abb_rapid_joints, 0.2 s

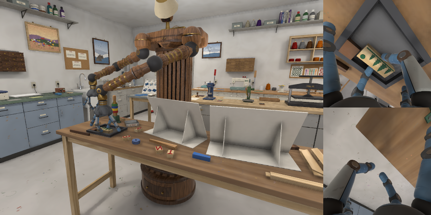R joints 107 76 -113 115 67 -76 13, 391 -609 906, 0 1 -100, 100 2 0, 25, tips 0 -22 179, 146 0 158, 0 22 179, -146 0 158. L joints -10 75 -111 59 87 -64 74, 648 -216 832, -1 0 -100, -100 -3 1, 41, tips 0 30 179, 135 0 166, 0 -30 179, -136 0 166. Torso joints 450. Base. Camera 1493 707 1236, -87 -46 -20, -47 88 0
T_ROB_R: MoveAbsJ [107.1,76.0,-112.5,115.1,67.4,-76.0,12.5], vmax, fine, tool0;
T_ROB_R: g_MoveTo 24.6;
T_ROB_R: Set_thumb [0.0,-22.0,178.7];
T_ROB_R: Set_index [145.7,0.0,157.7];
T_ROB_R: Set_middle [-0.3,22.2,178.9];
T_ROB_R: Set_ring [-145.8,0.0,157.6];
T_ROB_L: MoveAbsJ [-9.6,74.8,-110.6,59.5,86.9,-64.4,74.2], vmax, fine, tool0;
T_ROB_L: g_MoveTo 40.7;
T_ROB_L: Set_thumb [0.0,30.3,179.3];
T_ROB_L: Set_index [135.1,0.0,166.0];
T_ROB_L: Set_middle [0.0,-30.0,179.5];
T_ROB_L: Set_ring [-135.7,0.0,165.7];
Set_torso [449.8];
Set_base [0.0,0.0,0.0];

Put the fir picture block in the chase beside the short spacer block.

T_ROB_R: g_MoveTo 24.5;
T_ROB_R: Set_index [145.8,0.0,157.6];
T_ROB_R: Set_middle [-0.3,22.4,178.7];
T_ROB_R: Set_ring [-145.8,0.0,157.5];
T_ROB_L: MoveAbsJ [-10.1,74.6,-110.6,58.8,86.9,-64.1,74.1], vmax, fine, tool0;
T_ROB_L: g_MoveTo 25.6;
T_ROB_L: Set_thumb [0.0,28.8,178.8];
T_ROB_L: Set_index [136.0,0.0,166.0];
T_ROB_L: Set_middle [0.0,-27.9,178.9];
T_ROB_L: Set_ring [-136.1,0.0,165.4];
Set_base [-0.2,0.2,0.0];
